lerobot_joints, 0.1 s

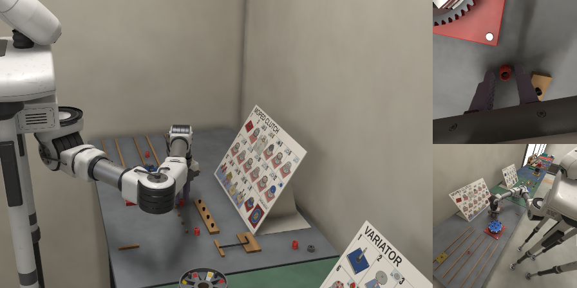R joints 59 87 -90 131 -93 92 -42, 601 42 27, 0 -1 -100, 91 41 0, 29. Torso joints 641. Base. Camera 229 -1472 903, 28 87 -40, 95 -30 3
{"j1.pos": 58.7, "j2.pos": 86.8, "j3.pos": -90.4, "j4.pos": 130.9, "j5.pos": -92.8, "j6.pos": 92.0, "j7.pos": -42.3, "grip.pos": 26, "t1.pos": 640.7, "forward.pos": 0.0, "left.pos": 0.0, "turn_left.pos": 0.0}

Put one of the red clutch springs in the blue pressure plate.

{"j1.pos": 58.7, "j2.pos": 86.9, "j3.pos": -90.4, "j4.pos": 130.9, "j5.pos": -92.8, "j6.pos": 92.0, "j7.pos": -42.3, "grip.pos": 12, "t1.pos": 640.7, "forward.pos": -0.1, "left.pos": 0.1, "turn_left.pos": 0.0}
